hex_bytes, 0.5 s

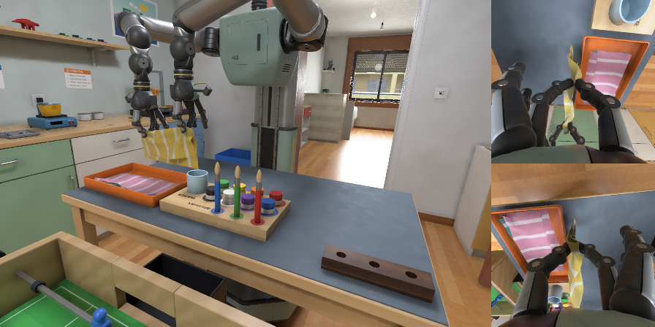R -355 170 927, 0 100 -2, 47 2 88, 0, tips 0 -9 146, 23 77 145, 0 8 148, -23 87 141. L -192 132 841, 0 100 -1, -45 -1 -89, 0, tips 0 11 146, 23 -78 145, 0 -6 147, -23 -78 145. Base. Camera 318, 1 29 96, 100 -2 0

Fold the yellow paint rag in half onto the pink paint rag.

81A761806800800800FFF8008008008008008008008008008008008007FE8CD801800800800FFF800800800800800800800800800800800800800800800
